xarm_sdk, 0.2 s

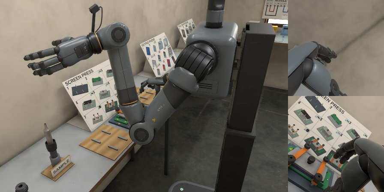R 373 -127 937, 38 0 -93, 92 -10 37, 69, tips 16 4 123, 28 91 125, 6 90 124, -13 40 66. L 484 430 1347, 98 6 -17, 9 -98 16, 96, tips 17 13 122, 29 -106 123, 6 -107 125, -18 -107 121. Base. Camera -34 919 1545, 34 -81 -48, -93 -37 -3
right.set_servo_cartesian([373.0, -127.1, 937.2, 158.1, -2.3, 84.5])
right.set_gripper_position(615)
right.move_thumb(16.5, 4.3, 123.2)
right.move_index(27.6, 90.9, 124.8)
right.move_middle(5.6, 89.6, 124.4)
right.move_ring(-13.1, 40.5, 65.8)
left.set_servo_cartesian([483.6, 430.4, 1347.2, 135.8, -76.7, 48.4])
left.set_gripper_position(850)
left.move_thumb(16.9, 12.6, 122.0)
left.move_index(29.1, -106.0, 123.5)
left.move_middle(5.6, -106.9, 124.6)
left.move_ring(-18.0, -107.0, 121.0)
base.move(0.0, 0.0, 0.0)

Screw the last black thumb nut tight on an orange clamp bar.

right.set_servo_cartesian([355.0, -127.6, 946.1, 149.6, -1.0, 94.3])
right.set_gripper_position(623)
right.move_thumb(16.6, 3.7, 123.2)
right.move_index(27.3, 90.1, 124.7)
right.move_middle(5.6, 90.4, 124.1)
right.move_ring(-13.3, 40.6, 65.9)
left.set_servo_cartesian([483.8, 431.9, 1347.1, 135.9, -76.6, 48.4])
